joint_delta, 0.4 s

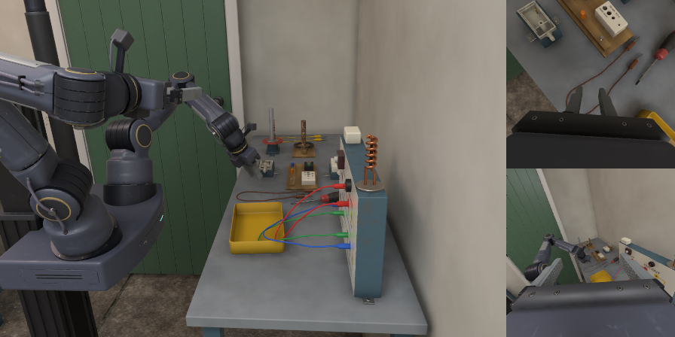R joints -7 -17 -28 109 56 87 86, 329 -203 486, 32 94 -13, 94 -33 -12, 110. L joints 69 55 74 126 69 -78 104, 426 349 84, 35 32 -88, 71 -70 3, 30. Torso joints 542. Base. Camera 573 -1003 625, -11 93 -36, 99 9 -5

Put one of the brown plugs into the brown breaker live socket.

L483519484446447593342500 B500500500
